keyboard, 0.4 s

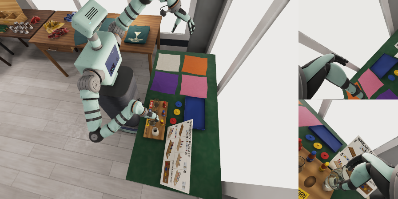R -32 895 341, 1 100 0, 97 -1 -26, 43, tips 13 9 105, 17 64 105, 3 65 105. L 149 469 676, 0 100 0, -97 0 22, 81, tips 13 10 103, 18 -89 104, 3 -90 105. Base. Camera 1129, -5 87 49, 100 6 0

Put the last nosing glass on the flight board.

R> d1 f17 w42 q3 x15 L> w1
